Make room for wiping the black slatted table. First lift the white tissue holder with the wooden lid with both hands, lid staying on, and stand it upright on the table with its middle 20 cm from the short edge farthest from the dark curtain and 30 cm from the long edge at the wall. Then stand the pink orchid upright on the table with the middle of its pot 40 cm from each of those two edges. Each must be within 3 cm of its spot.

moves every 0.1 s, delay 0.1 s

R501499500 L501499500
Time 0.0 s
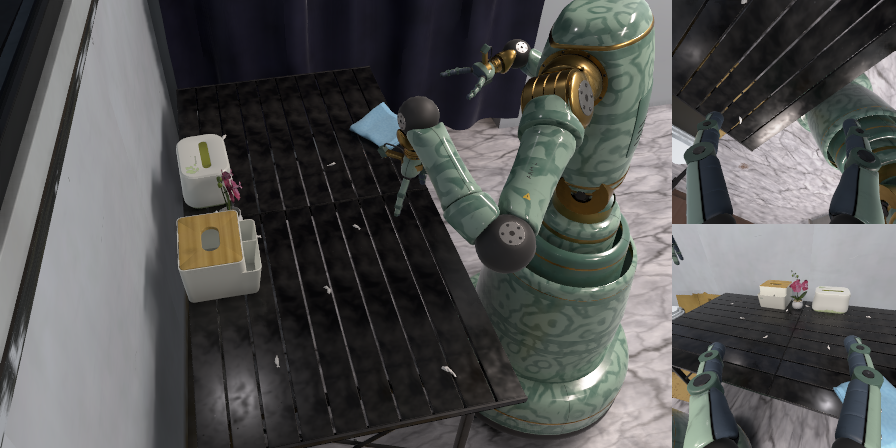C545 R573696563415517451449495586083t500451596i500549597e665705558 L538690462500600500553500585083t500550596i500451597e568667411

R501502500 L501502500
R501508500e503504507 L501508500e499511502
R501515500e505510511 L501515500e498522503
R501522500e505515510 L501521500e499528504
R501526500e504516508 L501525500500500500500e501529504
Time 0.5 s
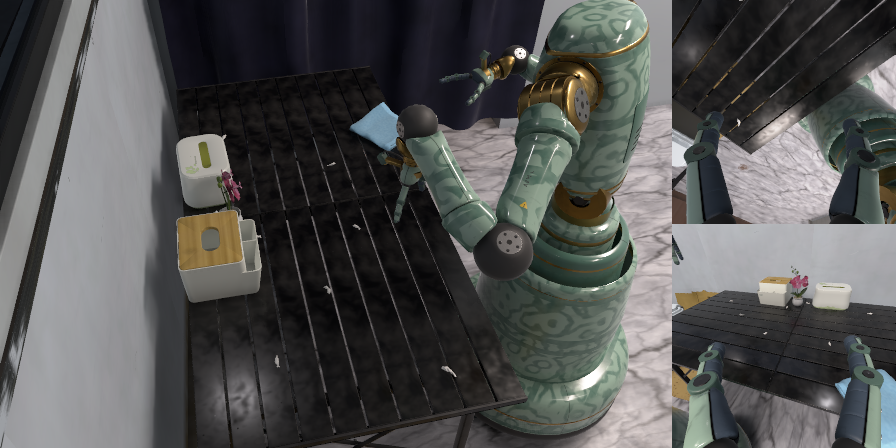C545 R573701563415518451449496586083t500450596i500549597e666707560 L538695463500600500553500585083t500550596i500451597e568672411

R501526500500500500500e503516506 L501525500e501528503
R501522500e502516505 L500522500e500525503
R501518500e501516505 L500519500e499523503
R500517500e501516505 L501517500e499522502
R501518500e501516505 L502517500e499522502
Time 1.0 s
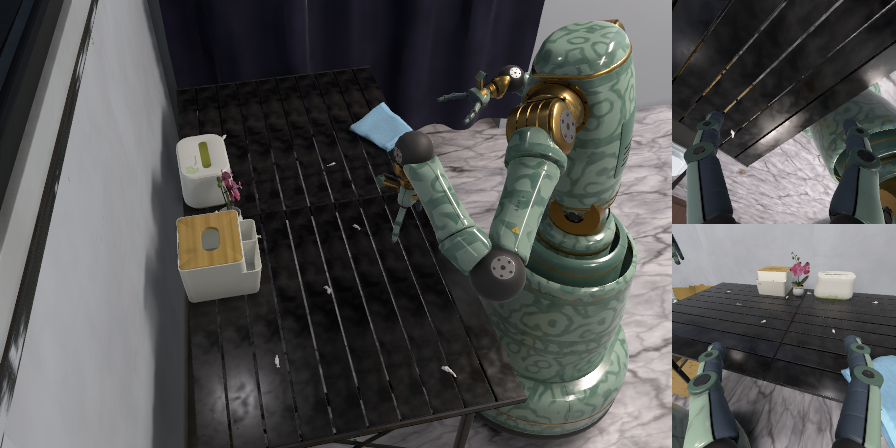C545 R573714563415518451449496586083t500450596i500549597e668716563 L538708463500600500553500585083t500550596i500451597e569687413

R501519500e502516506 L501519499e499523502
R501519500e502516507 L499520499500500499500e498522502
R501514500e502515508 L499517500499500499500e495519502
R501507500e502509508 L500509500e495512501
Re501502505
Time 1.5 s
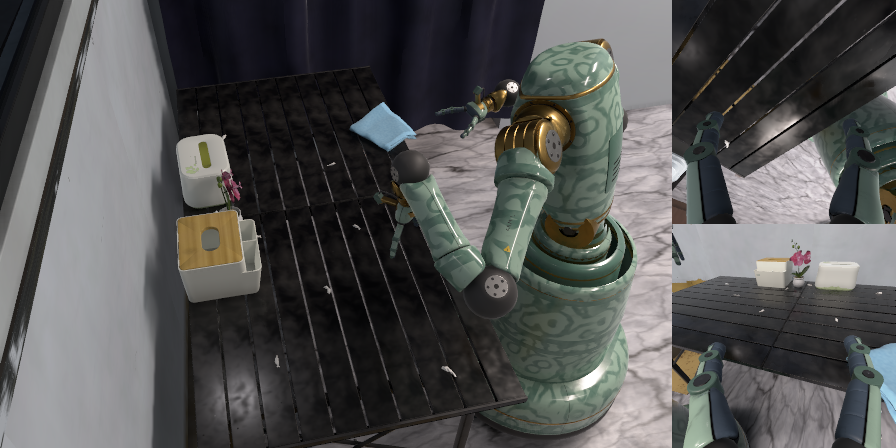C545 R573724563415518451449496586083t500450596i500549597e670725567 L537718463501600499553500585083t500550596i500451597e568699414

R501499499 L501500500
hold
hold
hold
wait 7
L501499503502499499500
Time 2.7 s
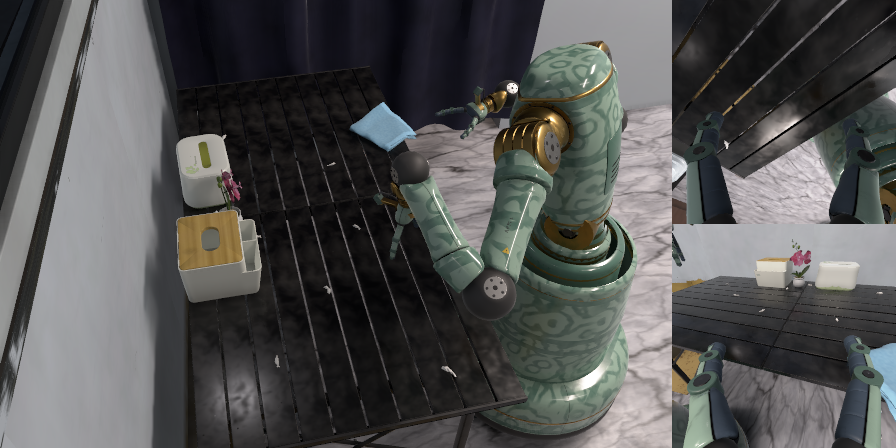C545 R573724563415518451449496586083t500450596i500549597e670725568 L537719463501600499553500585083t500550596i500451597e568700414

L500499508506497499500
L498499513509495498500
L498499518513493497500
L497497524517491496500e496501502
L497493529521489494500e494500503
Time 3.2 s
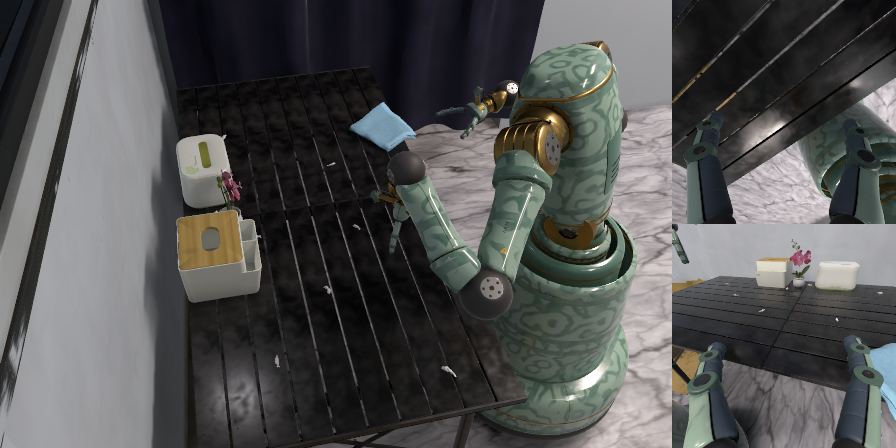C545 R573724563415518451449496586083t500450596i500549597e670725568 L537718468504599513546487588083t500550596i500451597e567701415

L496489533524486491500e493502504
L494484537527483488500e492503505
L493477539529481484500e491503506
L490469539531479480500e491503505
L486462537534477475500e490503507
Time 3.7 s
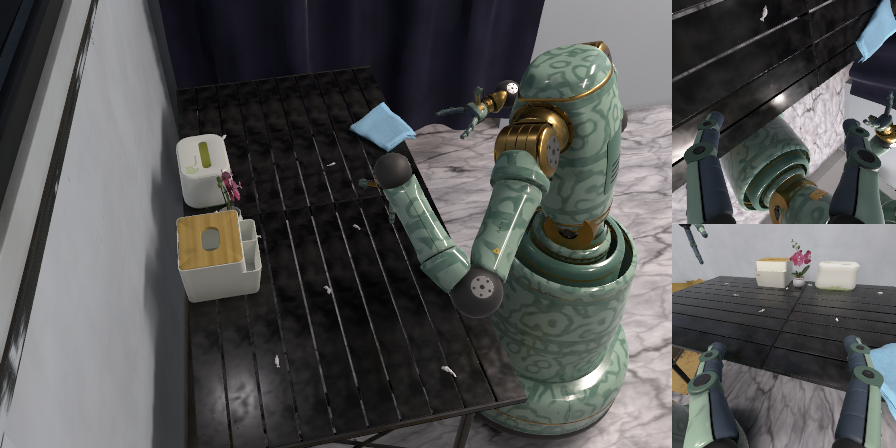C545 R573724563415518451449496586083t500450596i500549597e670725568 L534711488512580559514440579083t500550596i500451597e563702417

L482454534536477470500e490503507
L475447528537477465500e488502508
L467443520538477459500e488502509
L460442511539478454500e488502509
L452443501541480451500e487501509
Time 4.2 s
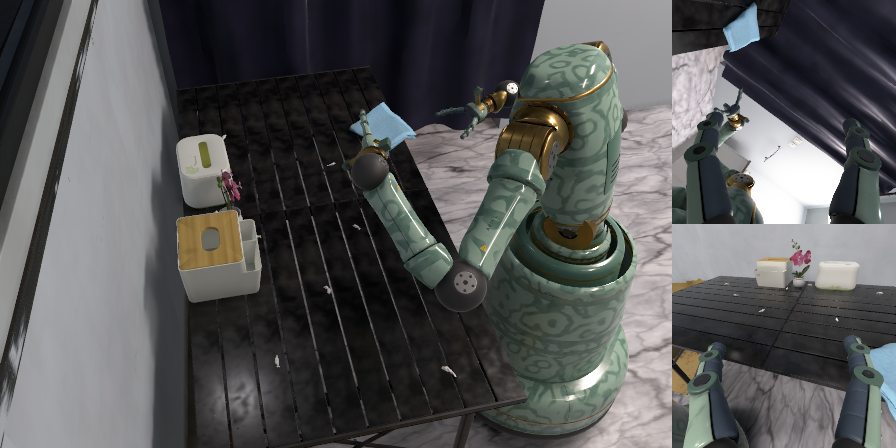C545 R573724563415518451449496586083t500450596i500549597e670725568 L521684506506516598442420517083t500550596i500451597e557703421

L443448490542482448500e486500509
L437457479544484444500e486499510
L434469472547487442500
L435484471550491439500
L440500476554497436500
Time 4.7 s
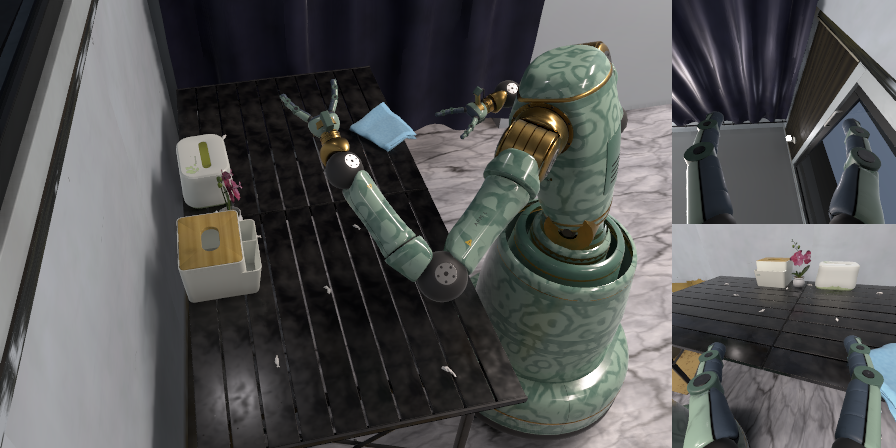C545 R573724563415518451449496586083t500450596i500549597e670725568 L488658498456456578410522462083t500550596i500451597e549703426

L449514486557502436500e483501519
L460526498558504439500e483500521
L470533508556502442500e483499521
L479537515552500444500e482497522
L489539520547497446500e483495521
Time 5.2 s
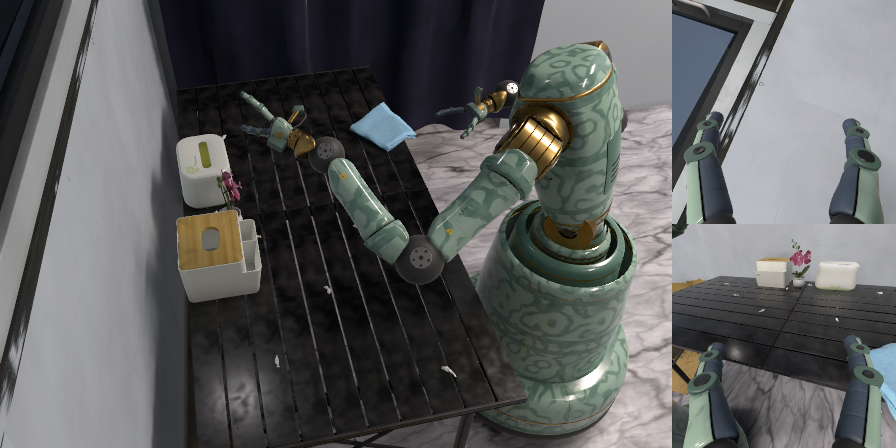C545 R573724563415518451449496586083t500450596i500549597e670725568 L461668493410480539497592539083t500550596i500451597e540703436

L498538521542492448500e484492520
L504536517535487450500e485489519
L508531506526482455500e487488515
L510525493517478461500e490488511
L510519482509477467500e492488507
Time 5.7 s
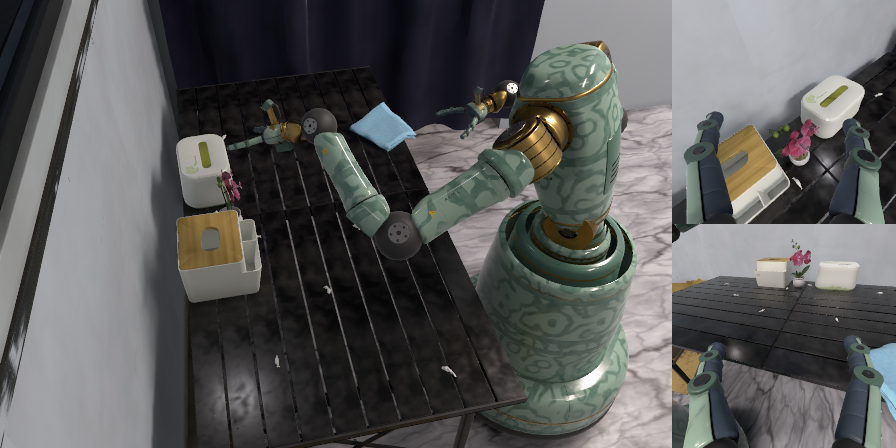C545 R573724563415518451449496586083t500450596i500549597e670725568 L459689502415544528539517591083t500550596i500451597e532698446

L511514475504478472500e494489504
L512509473502479476500e496490501
L513505476500481479500e496491502
L514503479499484482500e497492502
L513501482499486485500e498494501
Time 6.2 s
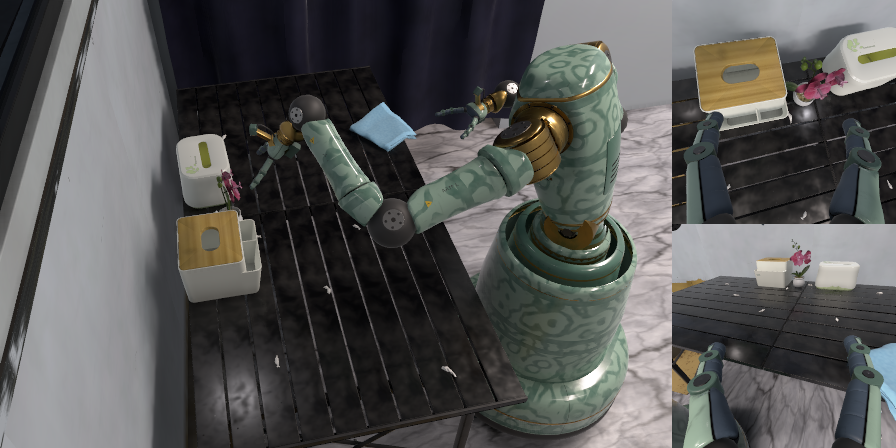C545 R573724563415518451449496586083t500450596i500549597e670725568 L466697489442581504501496600083t500550596i500451597e529692448

L511500485499489488500e498495501
L509499489499492491500e498496501
L507498493499494494500
L505499496500496497500
hold
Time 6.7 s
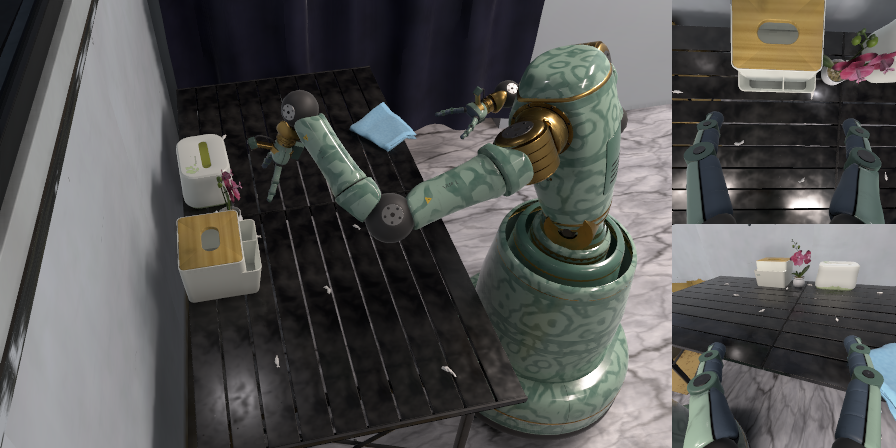C545 R573724563415518451449496586083t500450596i500549597e670725568 L471698482461592493481500598083t500550596i500451597e528689447

L501499499500500500500
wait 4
L502499500
L502498500
hold
hold
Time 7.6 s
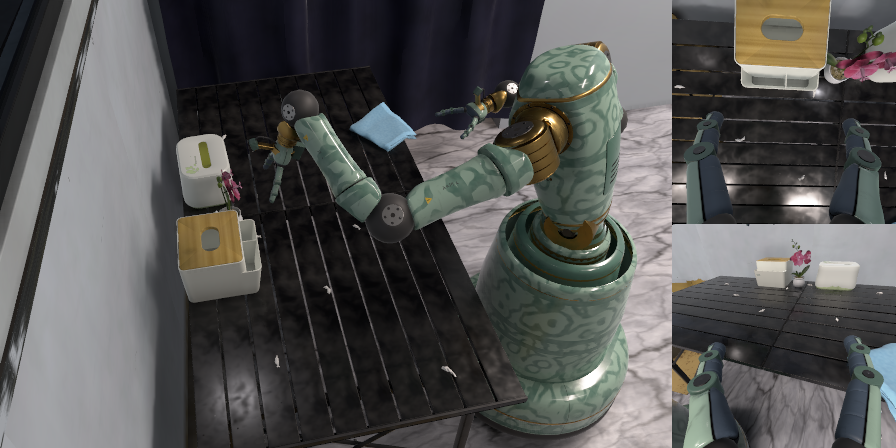C545 R573724563415518451449496586083t500450596i500549597e670725568 L472698482462592492480500598083t500550596i500451597e529689447

hold
R489501490t500507500i500490500 L498508500t500492500i500511500
R477502478500499500500t500512500i500488500 L495517501t500488500i500512500
R470503471500498499500t500511500i500489500 L493524500t500489500i500511500
R467503467t500509499i500490499 L492527499t500491499i500510499
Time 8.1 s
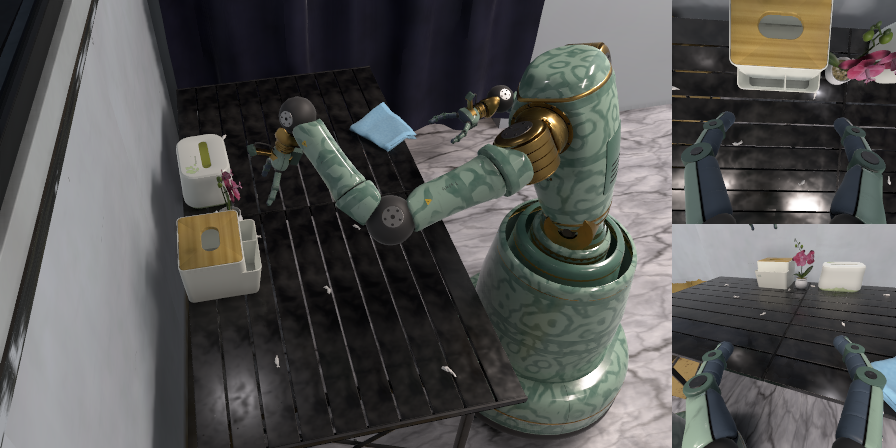C545 R566725557415518450448496586070t500459597i500539597e666728569 L470703482462592492480500598069t500541597i500461597e529691447

R465503465500499499500t500507500i500489500e459521485 L493530498t500493500i500511500
R464504466500498499500t500506500i500489500e457519479 L495531497t500494500i500511500
R464504466500498499500t500505500i500495500 L496528496500500500500t500495500i500512500
R465504465500498499500t500506500i500495500 L495524497t500494500i500512500
R465504465t500507500i500496500 L495519498t500493500i500505500
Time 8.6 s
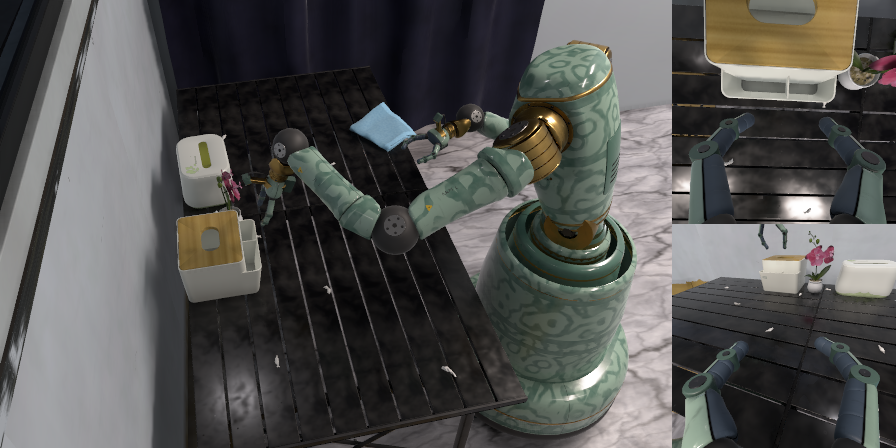C545 R546727538417520447446497584048t500469597i500527597e644738561 L466719480462592492480500598045t500531597i500475597e531696447

R464503466500499499500t500498500 L496514499t500492500i500505500
R464503466500498499500t500502500i500489498 L499507499t500493500i500503500
R465504466500498499500i500499500 L500501500t500499500i500505499
R465504466500498499500t500507499i500494499 L501499500t500494499i500512497
R465504466500498499500t500503500i500504501 Lt500498500i500502500
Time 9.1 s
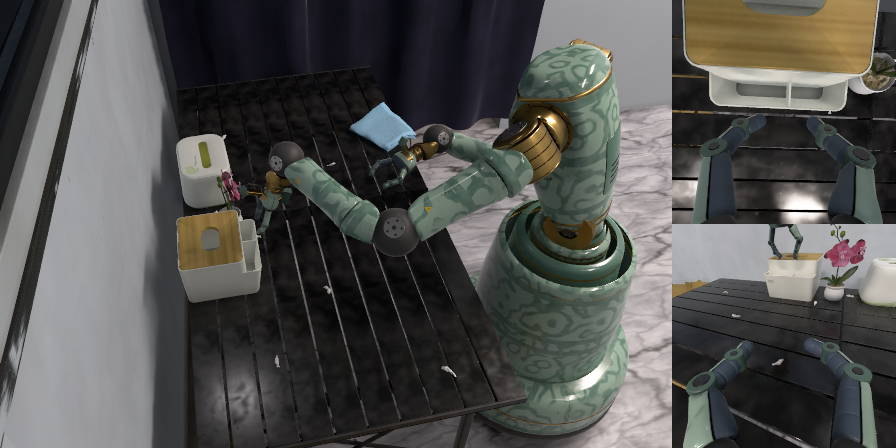C545 R525730518420521444443498582036t500473597i500520596e622739548 L464725480462592492480500598029t500523597i500483597e532698448

R465505467500498499500t500502500i500503500 Lt500493498i500507498
R465509467500498499500 Lt500498500i500495501
R467515470500498499500e464484494
R470519474500498499500e464481504
R476518479500498499500e467479506
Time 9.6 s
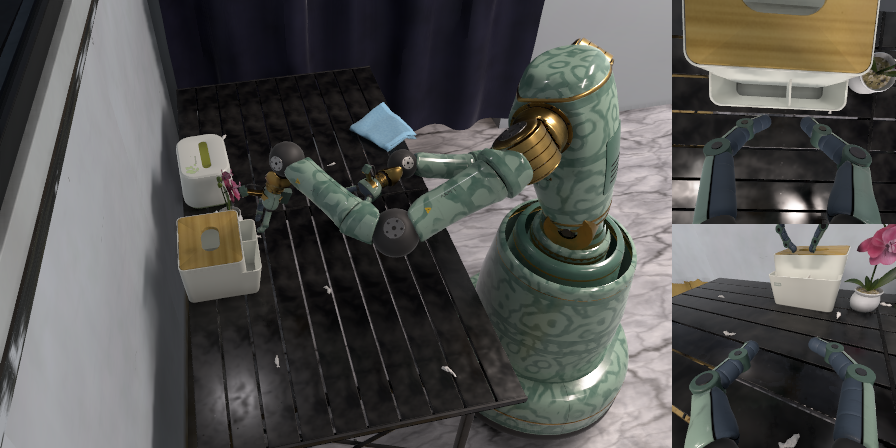C545 R506736500423523441439499579036t500476596i500523597e603733540 L464725480462592492480500598022t500518596i500485596e532698448

R482515486500498499500e472480504
R491509494e483488502
hold
hold
hold
hold
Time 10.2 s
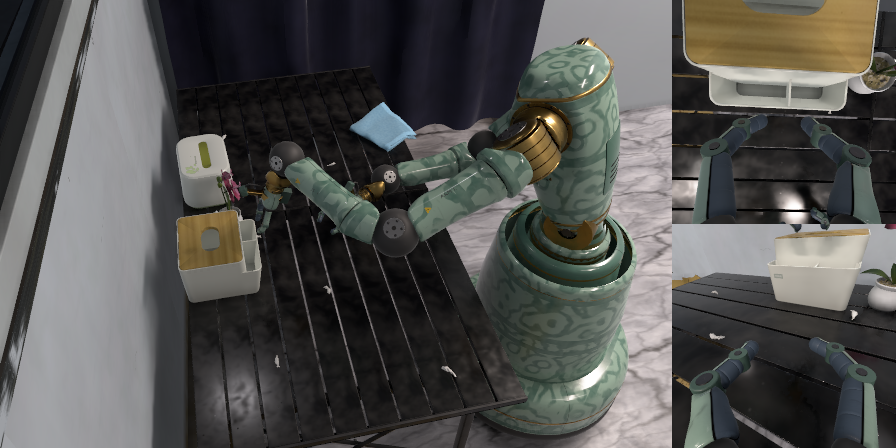C545 R499741495424524439438500578036t500476596i500523597e592726542 L464725480462592492480500598024t500518596i500483596e532698447

hold
R502498500
R503497500
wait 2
L496511502
L492525502
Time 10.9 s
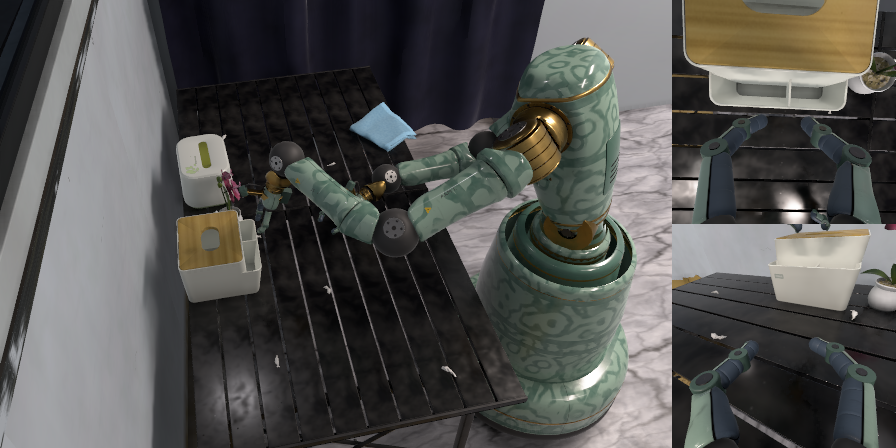C545 R499741495424524439438500578036t500476596i500523597e592726542 L464726480462592492480500598024t500518596i500483596e532698447

L490530501
L489529499t500496500i500504500
L490525499
L494518499t500496500i500504500
L499509500t500495499i500508498
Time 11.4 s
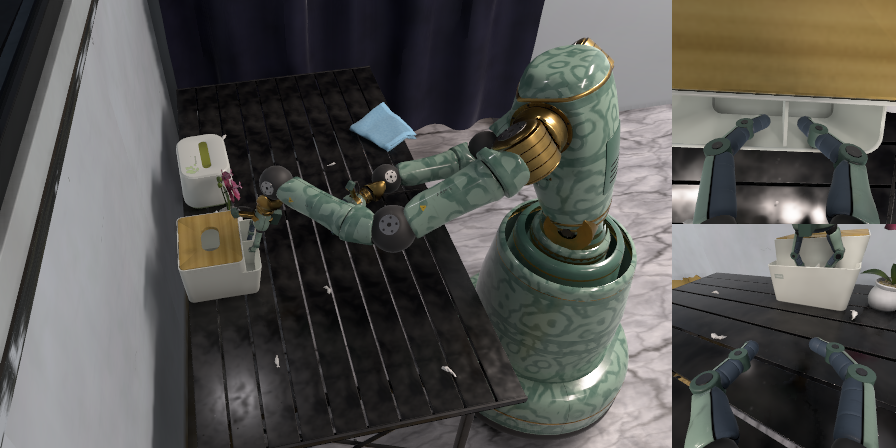C545 R499741495424524439438500578036t500476596i500523597e592726542 L458741480462592492480500598018t500515596i500486596e531702454

L503502500t500483493i500524488
L504499500t500493498i500510497
Lt500503502i500495503
Lt500508503i500489504
Lt500499500i500503500
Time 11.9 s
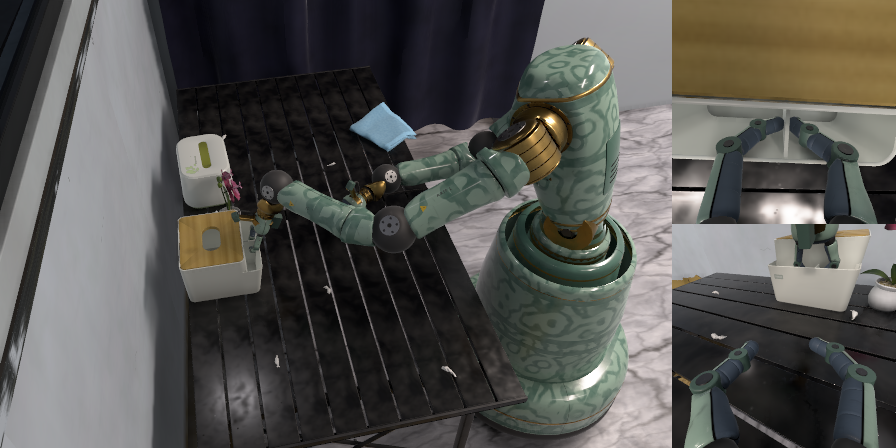C545 R499741495424524439438500578036t500476596i500523597e592726542 L458743480462592492480500598005t500509595i500494595e532703454

Lt500483491i500524485
Lt500475485i500533475
Lt500479485i500528475
Lt500482488i500524481
Lt500486492i500518488
hold
Li500519487
hold
L506499501
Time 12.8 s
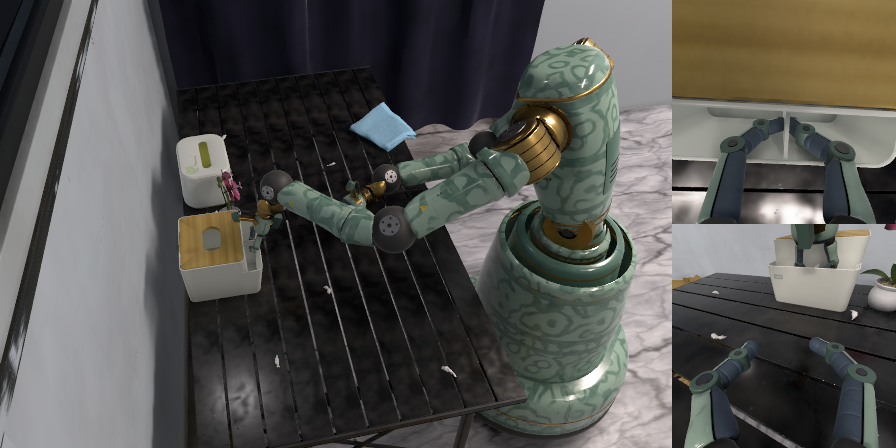C545 R499741495424524439438500578036t500476596i500523597e592726542 L458743480462592492480500598000t500505594i500498594e532703454

L516500501e505501488
L525500500500502500500
L532500499500504500500
L535500498500506500500t500483489i500523482
L536500496500508499500t500480486i500527477
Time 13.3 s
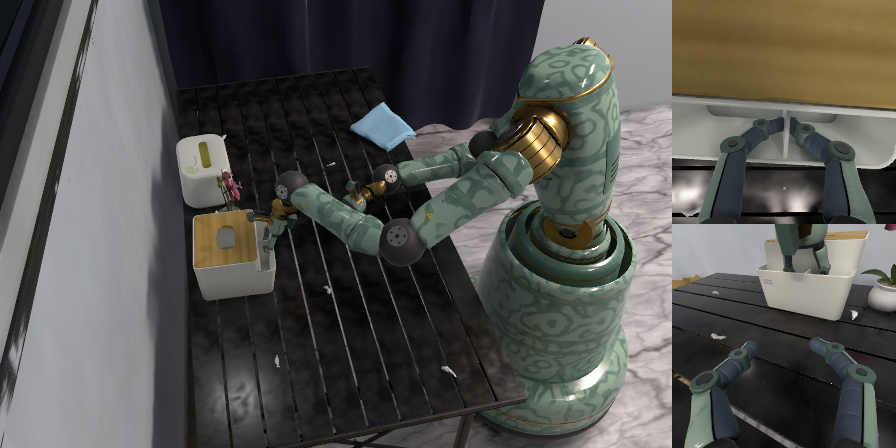C545 R499741495424524439438500578036t500476596i500523597e592726542 L468743480461592494483500599000t500505594i500498594e536704445

L536500495500509499500t500477482i500529471
L535500494500511500500t500475479i500531466
L531500495500512500500t500473475i500532460
L524500495500510500500t500473473i500533457
L516500497500507500500
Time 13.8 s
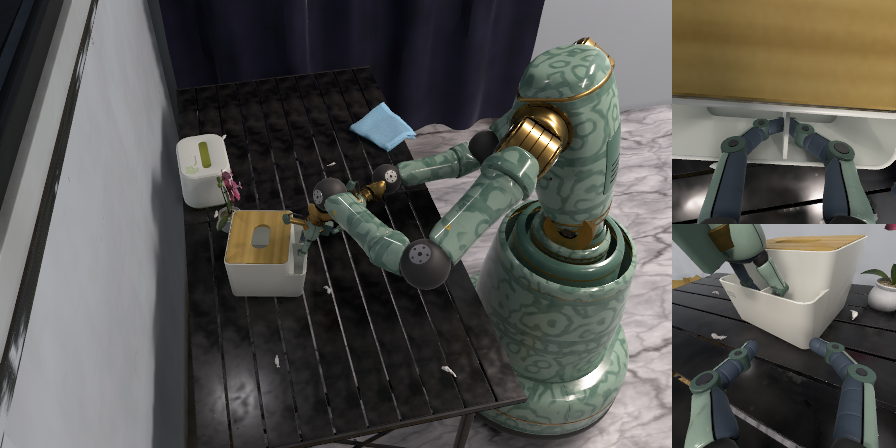C545 R499741495424524439438500578036t500476596i500523597e592726542 L486743477461592501501500600000t500504594i500498594e544700429

Lt500473474
hold
hold
R496500496501502500500 L501498499
R490501491501505500500t500501500i500499500
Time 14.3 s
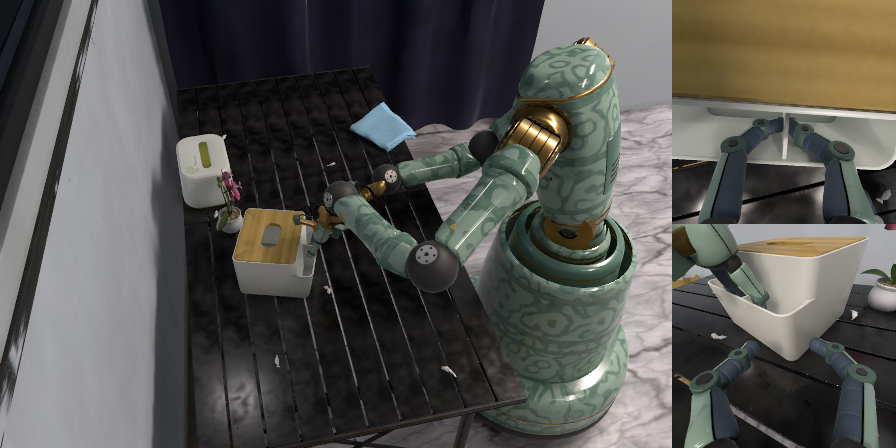C545 R499741495424524439438500578036t500476596i500523597e592726542 L490743477461592503508500600000t500504593i500498594e546697426

R488501490500505500500t500505499i500493499e487488489 L500498500t500475477i500532461
R490502492500505500500t500503500i500497500e487488491 Lt500479485i500529473
R495501496t500505499i500494499 Lt500485491i500523483
Rt500500501i500500501 Lt500488493i500519487
hold
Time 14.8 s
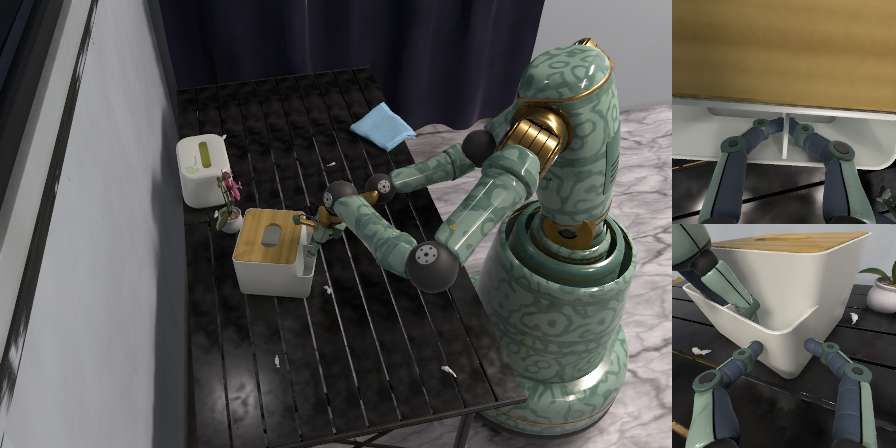C545 R494743491420524446444499583029t500480596i500519596e587721536 L490743477462592503507500600000t500505594i500498594e546697426

R502498500t500504501i500496501 Lt500486492
Rt500505500i500495500
Rt500504500i500494500
Rt500503499i500497499
Rt500507498i500491497
Rt500509497i500488496
R501497500t500509497 L501498500
